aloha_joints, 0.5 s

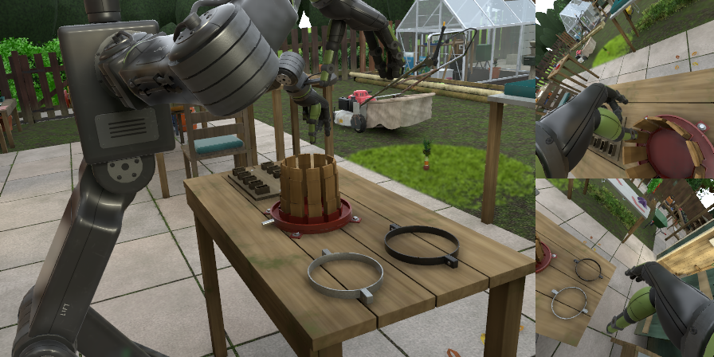R joints 114 84 -79 127 -92 89 -136, 378 -332 1186, 0 0 -100, 100 0 0, 96, tips 15 -12 123, 21 106 124, 4 106 125, -13 107 122, -28 104 102. L joints 63 19 -66 99 24 -112 90, 532 96 977, 3 3 -100, -83 -56 -4, 39, tips 14 -12 127, 22 -86 129, 5 -47 106, -10 -40 66, -21 -39 59. Torso joints 466. Base. Camera -54 -1004 1286, 34 88 -32, 92 -38 -8
[1.097, 0.336, -1.151, 1.722, 0.423, -1.954, 1.572, 0.40, 0.014, -0.012, 0.127, 0.022, -0.086, 0.129, 0.005, -0.047, 0.106, -0.010, -0.040, 0.066, -0.021, -0.039, 0.059, 1.985, 1.462, -1.374, 2.224, -1.612, 1.560, -2.382, 1.00, 0.015, -0.012, 0.123, 0.021, 0.106, 0.124, 0.004, 0.106, 0.125, -0.013, 0.107, 0.122, -0.028, 0.104, 0.102, 0.466, 0.000, 0.000, 0.000]

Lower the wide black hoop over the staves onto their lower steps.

[1.097, 0.336, -1.151, 1.722, 0.423, -1.954, 1.572, 0.75, 0.015, 0.012, 0.123, 0.015, -0.106, 0.124, 0.007, -0.043, 0.074, -0.010, -0.040, 0.065, -0.021, -0.039, 0.060, 1.985, 1.462, -1.374, 2.224, -1.612, 1.560, -2.382, 1.00, 0.015, -0.012, 0.123, 0.021, 0.106, 0.124, 0.004, 0.106, 0.125, -0.013, 0.107, 0.122, -0.028, 0.104, 0.102, 0.466, 0.000, 0.000, 0.000]
